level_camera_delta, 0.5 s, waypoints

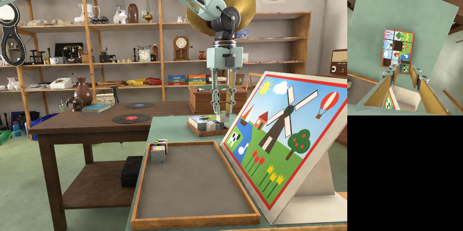R 200 195 917, 0 100 1, 97 0 22, 39. Camera 307, -1 24 97, 100 3 0

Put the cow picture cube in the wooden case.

R499512500501500500462
